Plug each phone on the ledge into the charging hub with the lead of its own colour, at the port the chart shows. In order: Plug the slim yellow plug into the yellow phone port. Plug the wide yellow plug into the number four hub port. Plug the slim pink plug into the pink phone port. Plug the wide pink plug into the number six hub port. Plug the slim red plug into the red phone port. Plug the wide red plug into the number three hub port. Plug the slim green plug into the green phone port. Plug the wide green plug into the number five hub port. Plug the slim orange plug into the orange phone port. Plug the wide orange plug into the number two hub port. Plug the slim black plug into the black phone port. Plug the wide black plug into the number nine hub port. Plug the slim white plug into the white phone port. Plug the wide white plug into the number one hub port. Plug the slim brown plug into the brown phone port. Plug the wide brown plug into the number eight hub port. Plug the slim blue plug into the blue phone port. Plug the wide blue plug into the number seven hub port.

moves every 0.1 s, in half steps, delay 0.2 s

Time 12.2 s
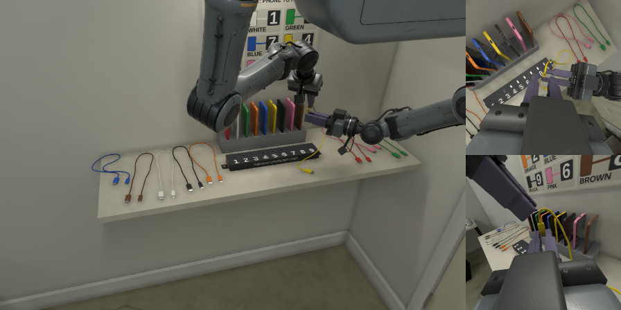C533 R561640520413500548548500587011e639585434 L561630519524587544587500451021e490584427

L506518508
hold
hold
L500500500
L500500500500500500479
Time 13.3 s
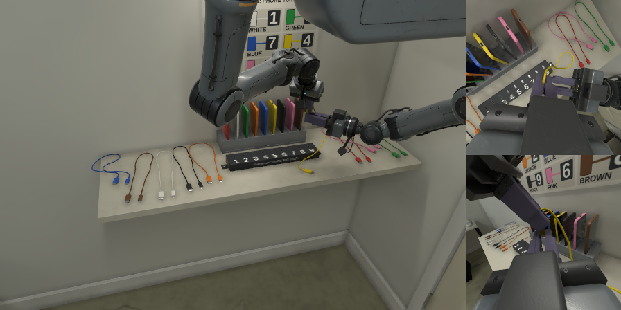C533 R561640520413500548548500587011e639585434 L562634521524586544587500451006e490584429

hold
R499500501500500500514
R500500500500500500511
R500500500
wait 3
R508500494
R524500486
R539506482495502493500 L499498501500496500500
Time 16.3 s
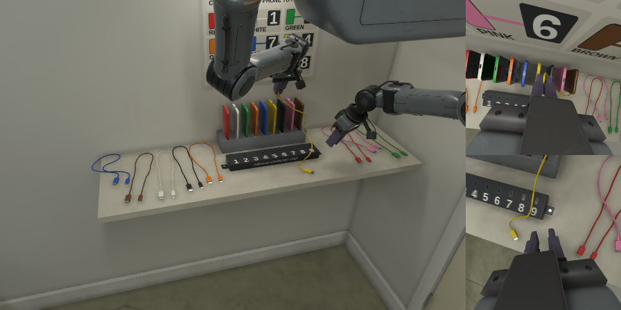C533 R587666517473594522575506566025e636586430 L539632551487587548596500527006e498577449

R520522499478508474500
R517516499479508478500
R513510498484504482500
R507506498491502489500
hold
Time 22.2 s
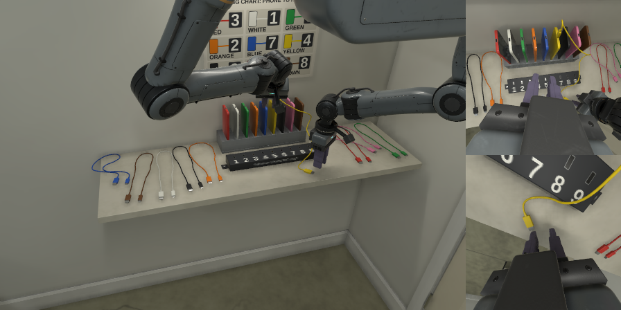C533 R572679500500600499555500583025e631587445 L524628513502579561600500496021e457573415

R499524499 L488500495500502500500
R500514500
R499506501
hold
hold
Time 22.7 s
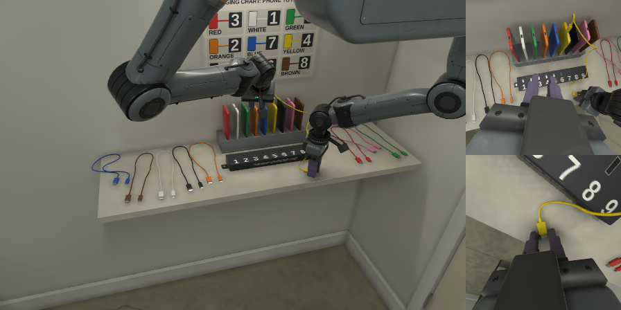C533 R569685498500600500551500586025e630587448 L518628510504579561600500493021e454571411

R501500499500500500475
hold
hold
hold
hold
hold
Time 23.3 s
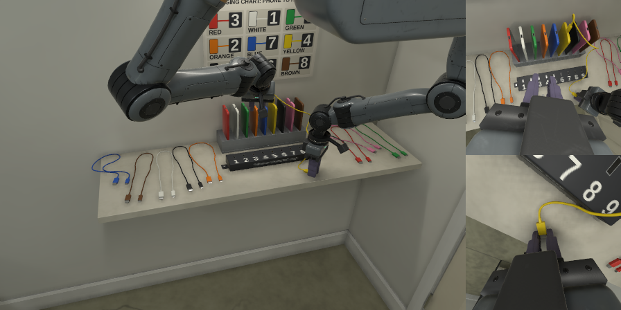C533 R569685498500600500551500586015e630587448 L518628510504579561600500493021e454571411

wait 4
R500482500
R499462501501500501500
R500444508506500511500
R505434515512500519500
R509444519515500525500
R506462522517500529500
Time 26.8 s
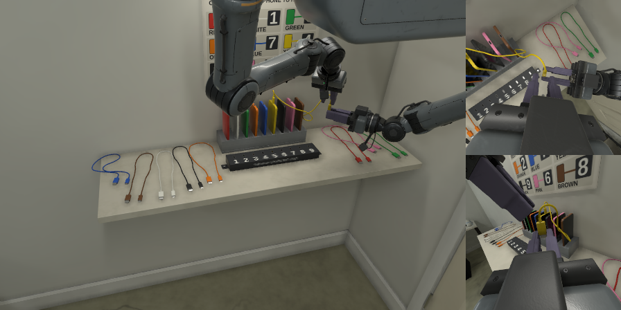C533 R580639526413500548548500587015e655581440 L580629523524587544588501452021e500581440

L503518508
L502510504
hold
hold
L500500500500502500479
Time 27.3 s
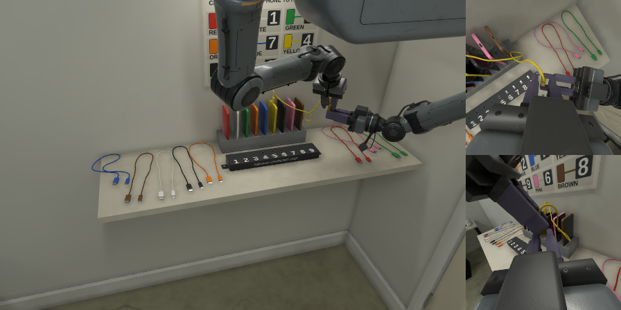C533 R580639526413500548548500587015e655581440 L581634526524587544588500452021e501580442

hold
hold
hold
hold
hold
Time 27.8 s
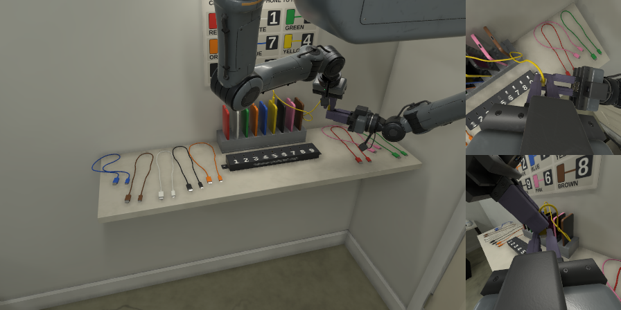C533 R580639526413500548548500587015e655581440 L581634526524587544587500451008e501580442

hold
hold
R500500500500500500514
R500500500500500500511
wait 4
R510500495500500500494
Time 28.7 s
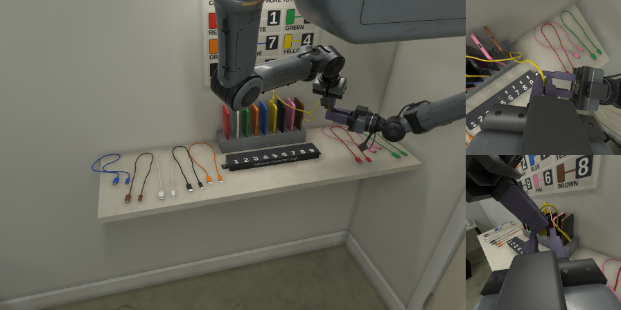C533 R580639526413500548548500587026e655581440 L581634526524587544587500451007e501580442

R524500486
R543506483497502494500 L491500495500496500500
R559516489488504483500 L473502488501490499500
R559524501481506477500 L445504479503482500500
R549528512478506474500 L418506470504474498500
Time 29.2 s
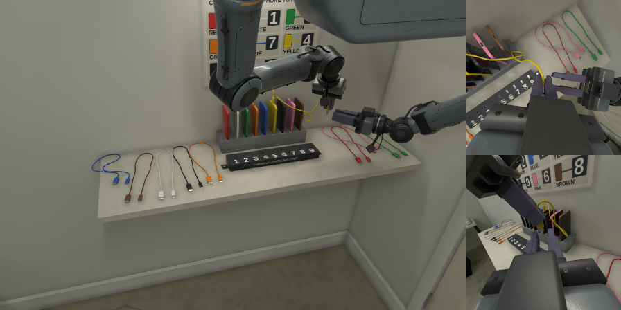C533 R589641523413507550550501587020e660578436 L578634525523586545589500454007e499581440

R539530520478506474500 L401508465507468498500e411498464
R538530521476508473500 L395510463507466498500e407490468
R538528521478508471500 L395508463506466500500e411484469
R537528518478506471500 L395508460506466500500e420478472
R539528520475506471500e507496510 L398518466504464498500e431476477
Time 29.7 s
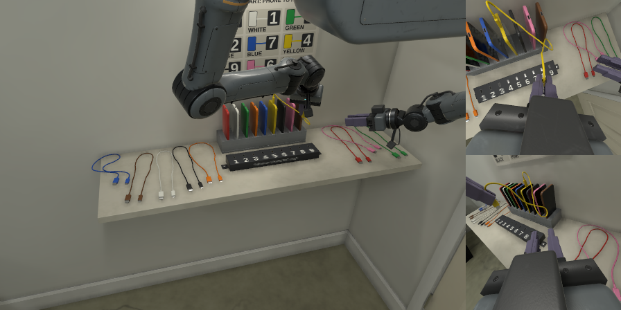C533 R601649528423539550556505583020e665575433 L552636515510584554598501482007e476580430

R538528521475508471500e505498515 L404536474501464499500
R539528520478508471500 L422558490499466499500
R540526518478506471500 L448582509494468500500
R543526518475506471500 L473592524492472500500
R540526521476508473500 L487588529490478499500
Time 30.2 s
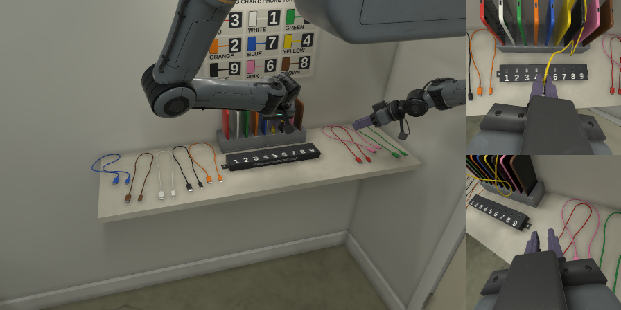C533 R612657533441568542563507577020e668574439 L529649511492584554599500515007e468578425

R539526517478508471500 L492568523493486499500
R540526515476506470500 L496542510496492499500
R540526515475506471500 L497520506
R540524518476506473500 L500508503499498499500
R540524515476506473500
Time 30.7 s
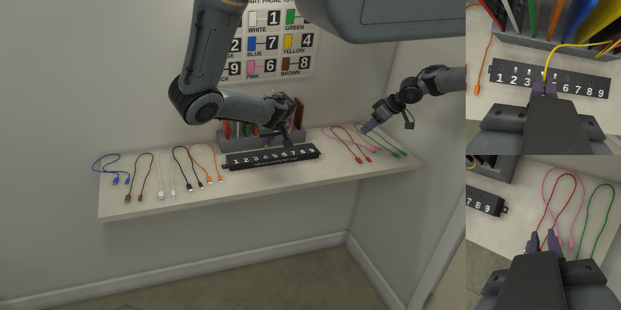C533 R623664538465589527570506571020e668573452 L527665516487586548596500527007e480582427

R540522515478508471500
R540522515478508471500 L500498500
R539522514476506473500
R534518513479504475500
R526512510485504481500
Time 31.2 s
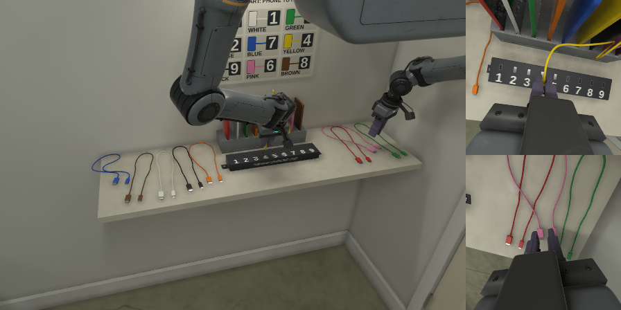C533 R634670542491599508576502565020e661573468 L527665516487587548596500528007e480582427

R514506505491504489500
R504502501
hold
hold
hold
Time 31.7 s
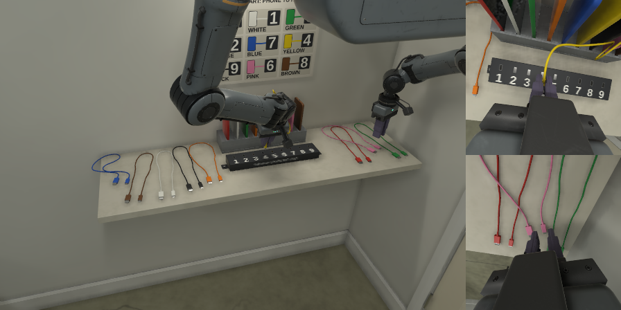C533 R638672543500600500577500563020e657572475 L527665516487587548596500527007e480582427

hold
R505508494 L499506501
R511516488 L499512501
R516528480497498500500 L500520503
R519538477 L500526506501502501500
R514538483 L496520510
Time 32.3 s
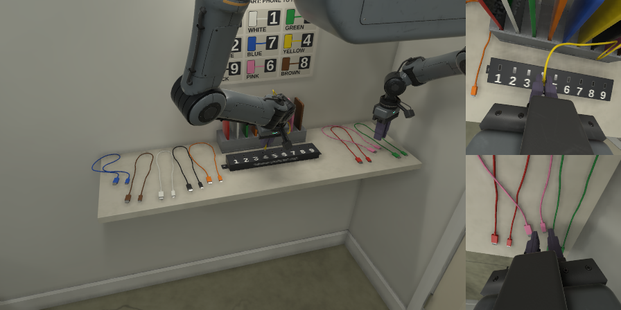C533 R640676541500600500577500564020e658573474 L527667516487587548596500527007e481582427

R505532491 L495510512
R500524500 L496504513
R501518501500500500480 L498502511
L499502504
L499504501
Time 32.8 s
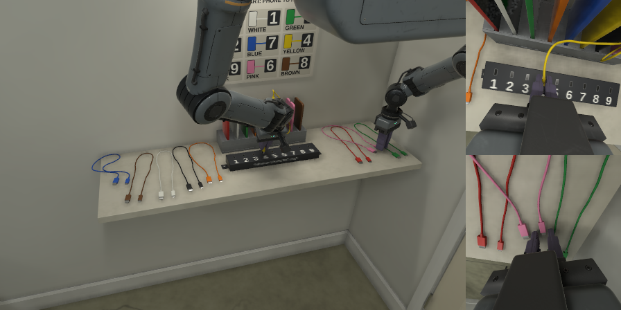C533 R642684539500600499577501564020e655573475 L526671519487586549596500527007e483582429

L500506500
L500506500
L499506499
L499508499
L499510499
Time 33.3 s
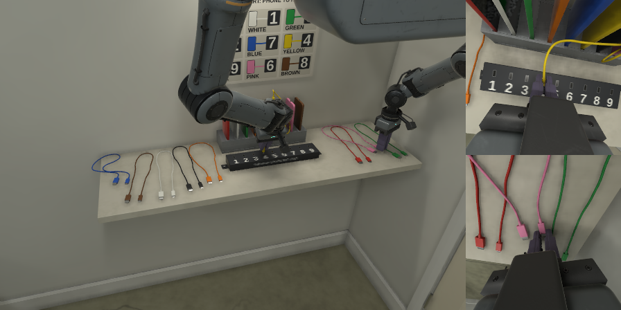C533 R642684538500600499577500564011e655573475 L526672519487586549596500527007e484582430

L499512499e502498507
Le499498507
hold
hold
hold
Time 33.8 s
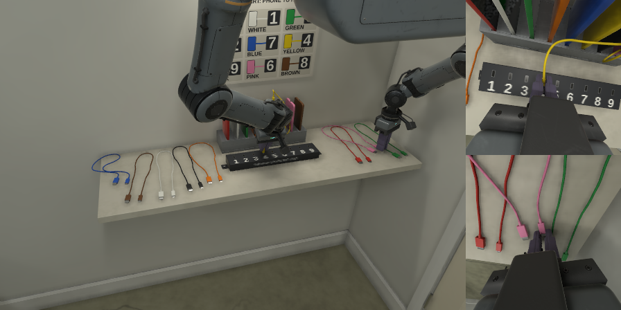C533 R642684539500600499577500564011e655573475 L526672519487586549596500527007e484582431

hold
hold
R501502499
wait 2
L497512497
L497516497
L497518497
L497516497
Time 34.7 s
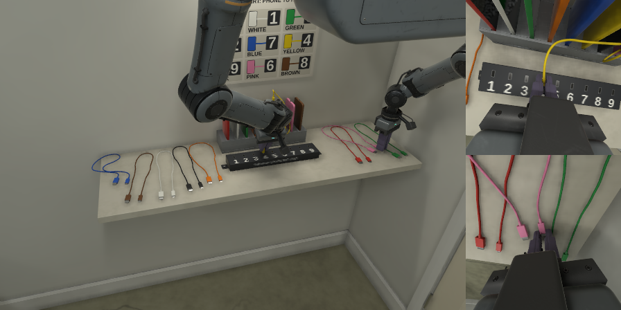C533 R642684539500600499577501564011e655573475 L526673519487586549596500527007e484582431

L497516497
L497514497
L499510499
L499506499
L499504499
hold
hold
L499504499499500501514
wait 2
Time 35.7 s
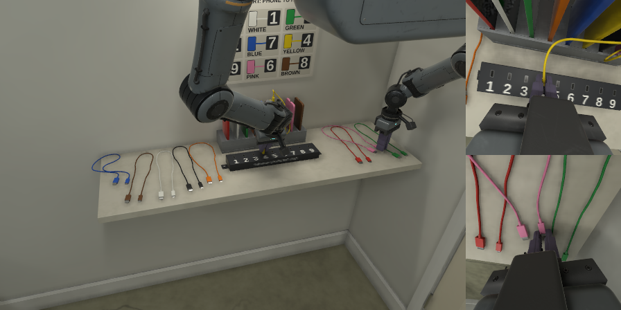C533 R642684539500600499577500564011e655573475 L526673519486586549596500527007e485582431

hold
hold
hold
R500490497
R500472497
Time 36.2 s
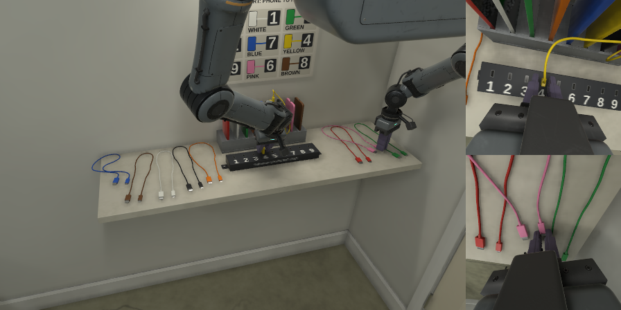C533 R642684539500600499577500564011e655573475 L526674519486586548596501527021e485582431

R493452499504500504500
R477436498512498514500
R463438493516494521500
R454456490519494526500
R447472492522494529500
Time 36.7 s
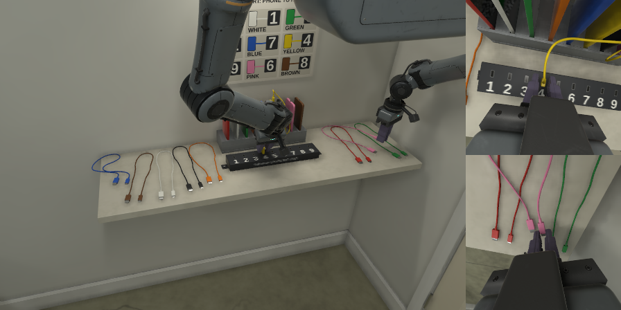C533 R638671537492599507575502566011e664572465 L526674519486586548596501527021e485582431

R445478492525492529500
R447478492525492529500
R449476491524494530500
R447476492525494532500 L501492496
R446476491525492529500 L504478487
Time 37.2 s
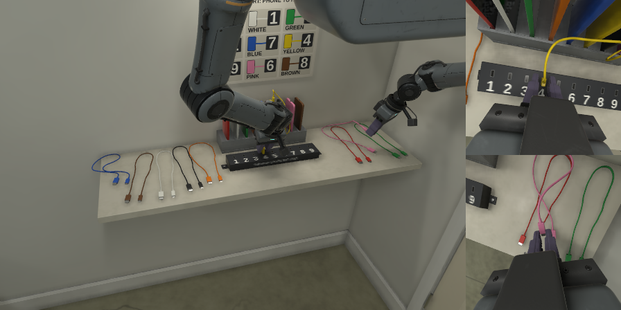C533 R622663535462588528569507572011e669573450 L526674519486586548596501527021e485582431

R447476489525492529500 L506462479500502500500
R447474489524494530500 L508442474503504500500
R449474488524494530500 L507424471506510500500
R449474488525494529500 L507410471507516501500e434480485
R450474489525494529500 L512404476509520503500e435474497
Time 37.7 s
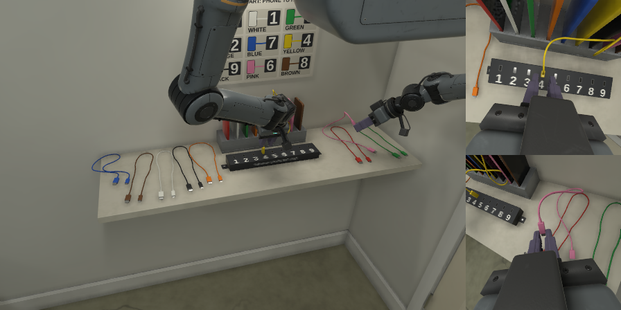C533 R607656532438566543562507578011e668574439 L528658513489585551598500521021e476581426

R450474489522492529500 L522404479509524503500e445474503
R451474488522492529500 L542414490506528503500
R450472486524494530500 L567430505501532501500
R451472488525494529500 L587446518499534501500
R453472486524494527500 L596462523496534502500
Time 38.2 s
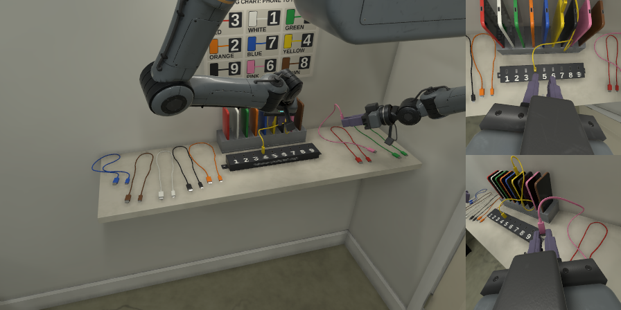C533 R595649529422538550556506583011e663577435 L537637510500582557600501498021e465576427

R453470486524492527500 L599470529494534500500
R453470486522492529500 L599472529494534500500
R461476489521494525500 L597472528493534502500
R471484490516496518500 L596472529493534502500
R484490494507498510500 L583488528494528500500
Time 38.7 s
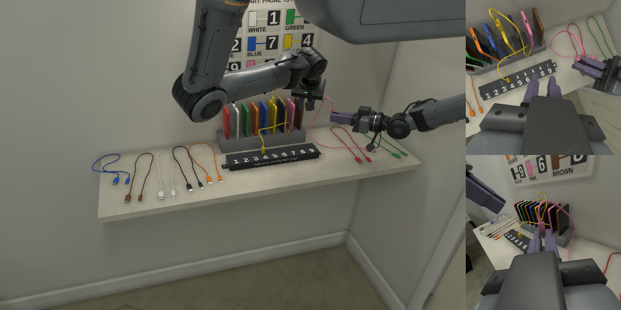C533 R582642525413506550550500587011e657580438 L564628517517585550594501466021e486583431

R493494499502498504500 L563512529497520500500e554494536
L541530527497510500500e531488537
L521532522500504500500e518490525
L510528515e509494514
L505524510e505498510
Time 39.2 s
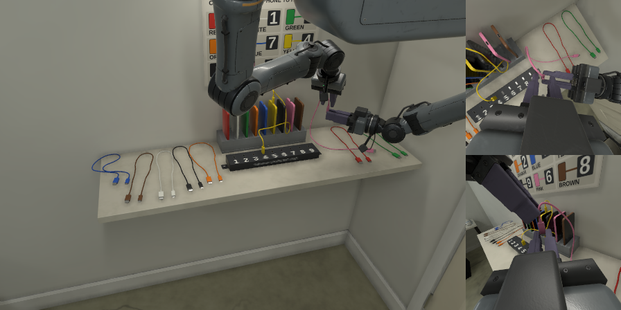C533 R580640525413500548548500587011e655580440 L580631524524587544587501451021e500581439

L503514508e503498508
L502506504
hold
hold
L499500499500500500479
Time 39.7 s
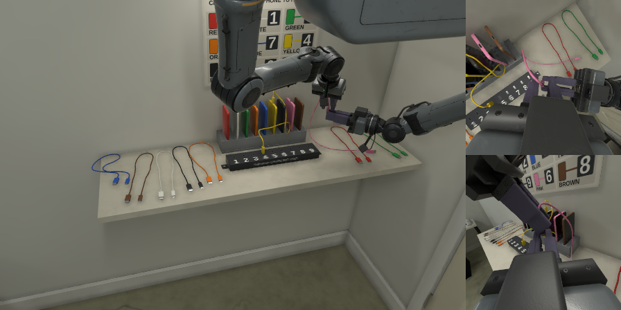C533 R580640525413500548548500587011e655581440 L580634526524587544587501451021e501581441

hold
L500500500
hold
hold
hold
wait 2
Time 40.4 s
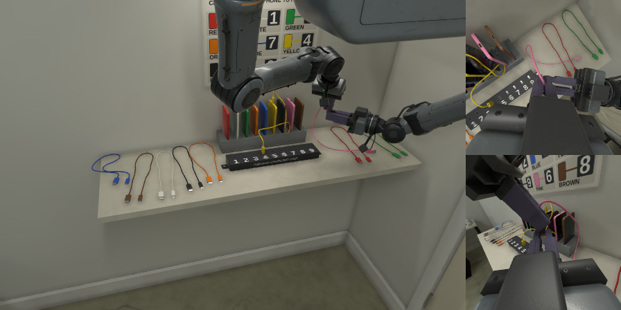C533 R580640525413500548548500587011e656581440 L580634526524587544587501451007e501581441

hold
hold
R500500500500500500515
R500500500500500500511
hold
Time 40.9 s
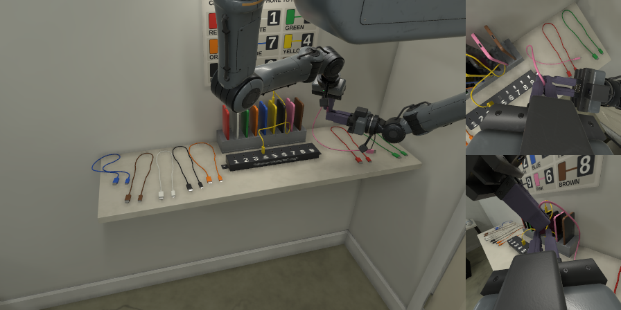C533 R580640525413500548548500587011e656581440 L580634526524587544587501451007e501581441

hold
hold
hold
R503500497
R517500491
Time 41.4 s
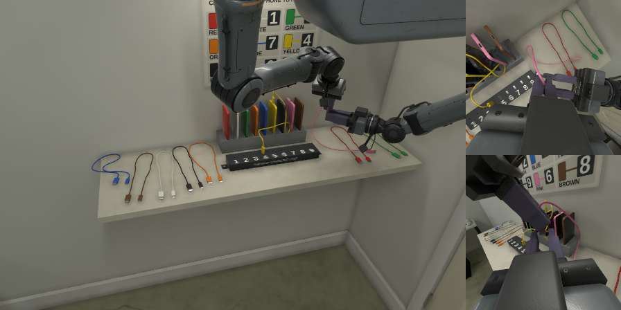C533 R580640525413500548548500587022e655581440 L580634526524587544587501451007e501581441

R533502485500500497500
R548512484495498487500 L496498502500494500500
R553522490492496476500 L490496505501486499500
R547526500490494469500 L483490509504478498500
R536528509490492466500 L475488509507470498500
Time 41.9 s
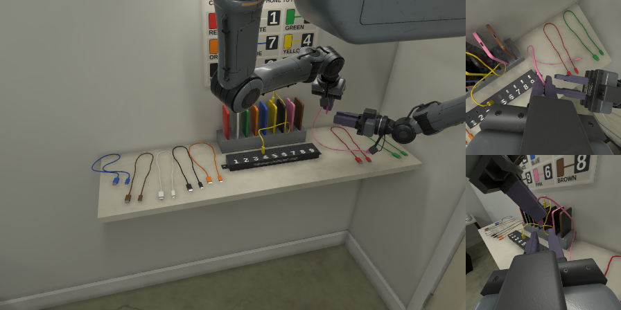C533 R589643521412510547547498588022e662577437 L579634526522586545590500456007e501581441

R527528515489492465500e523486513 L469486512507464498500
R526528516489492465500e519488515 L471486514506464500500
R527528515490492464500 L471486517506464500500
R529528513490492464500 L468490522504464498500
R529528513489492465500 L464492532501464499500
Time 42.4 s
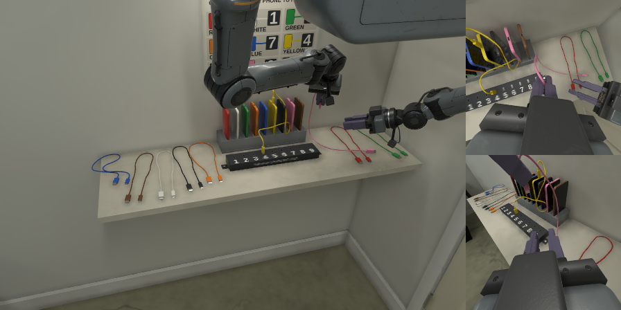C533 R598651525418543538539493592022e669573440 L572630530507583555599501486007e497579444

R530526514489492465500 L462496544500466500500
R532526516489494465500 L460502567497468500500
R530528512489494465500 L458506581493472499500
R532526513489492465500 L462508579491478497500
R532524513489492465500 L470510568493484499500
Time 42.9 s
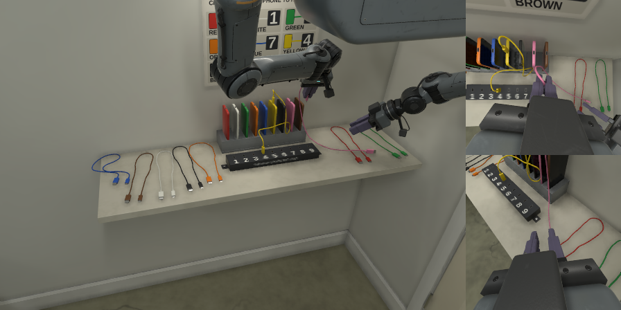C533 R606658528435571527530491595022e673570449 L561630545491584553598500518007e504575452

R532524513489492465500 L481508547496490499500
R533526512489492465503 L490504526497494500500
R533524512489492465500 L493500510
R533524512489492465500
R533522514490494464500
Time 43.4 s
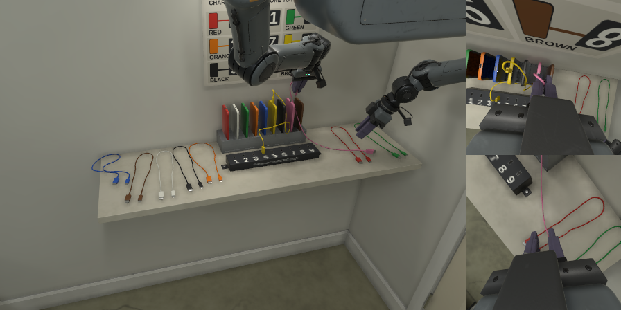C533 R617666532464592513518493598022e672569461 L556632556486587548596500527007e511571458

R532522513490494464503
R533522512489492465500
R530520512489492468500
R523514510491496475500
R516508506495498482500
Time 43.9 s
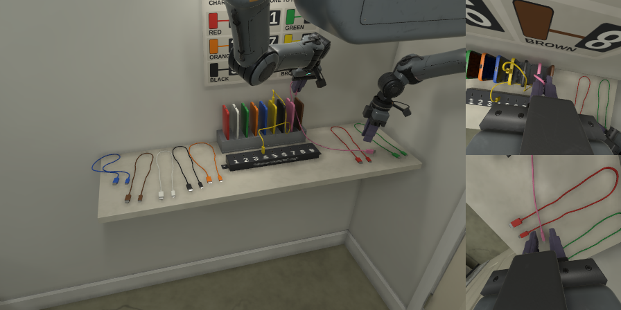C533 R625671535492600503511498599025e664569474 L556632556486587548596500527007e511571458

R509504503498498490500
R503502500
hold
hold
hold
R507508495
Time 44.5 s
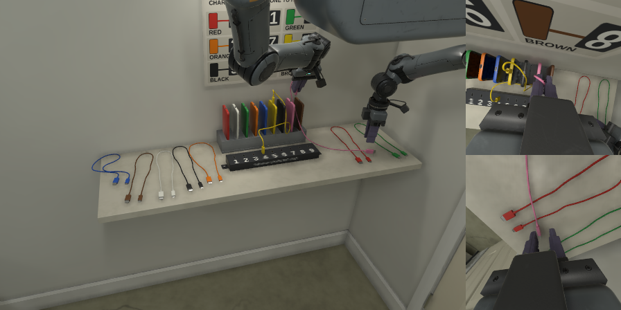C533 R627672536500600501510499600025e661569477 L556632556486587548596500527007e511571458

R515516490500498500500
R526528483499498499500
R532538480497498500500
R524538486
R511534494
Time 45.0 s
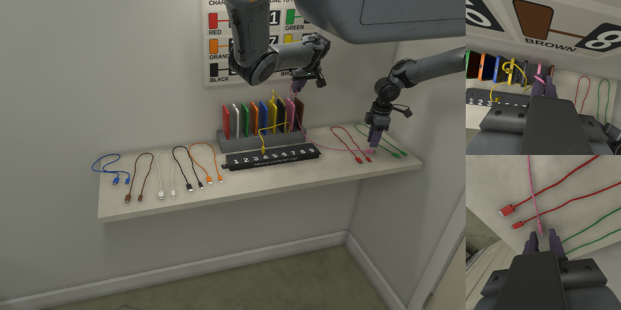C533 R632678533500600499508501600025e662570475 L556632556486587548596500527007e511571458

R501526499
R500518500
R500510500
hold
hold
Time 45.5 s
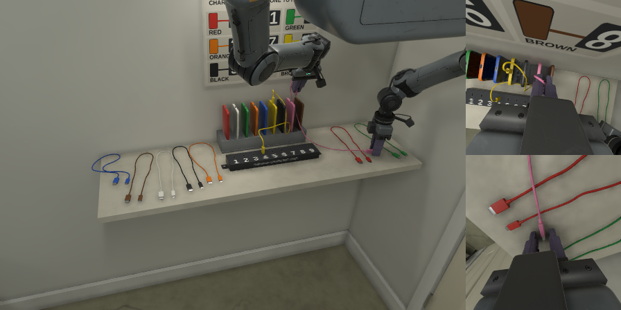C533 R633685532500600499508501600025e659571476 L556632556486587548596500527007e511571458

R500500500500498500475
hold
hold
hold
hold
hold
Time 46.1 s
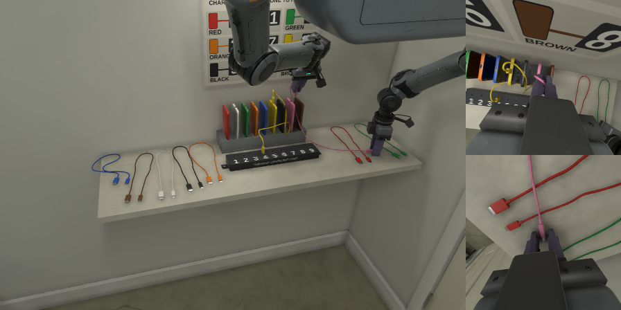C533 R633685532500600499507501600008e659571476 L556632556486587548596500527007e511571458

R500496500
R500482500
R499464499
R486442498500500508500
R470428497501500520500
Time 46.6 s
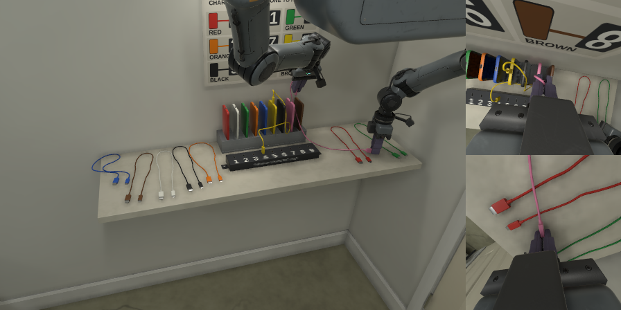C533 R633682532500600500507500600007e662570475 L556632556486587548596500527007e511571458

R457440496500498530500
R447458495500498535500
R440466494501498537500
R442470492501498537500
R443470494500498538500
